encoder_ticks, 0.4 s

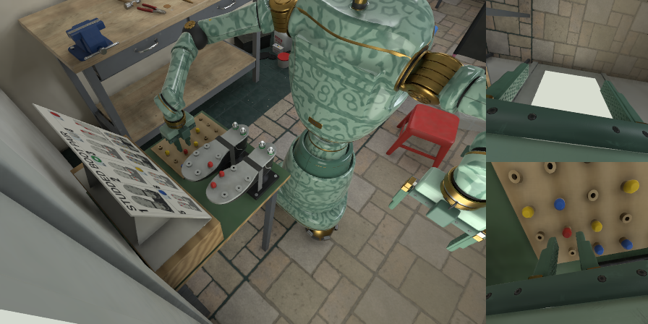R joints 81 46 -83 88 107 -99 -21, 543 -282 53, 0 0 -100, -100 -5 0, 28. L joints 151 77 -122 111 153 -129 80, 407 412 307, 0 0 -100, 0 100 0, 110. Torso joints 268. Base. Camera 804 332 830, -38 -43 -82, -73 69 -2
2973,2576,1106,3045,3271,918,1807,28,3770,2923,662,3313,3788,577,2954,110,268,0,0,2048

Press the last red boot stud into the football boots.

2954,2567,1087,3023,3240,965,1781,28,3770,2923,662,3313,3788,576,2954,110,268,0,0,2048
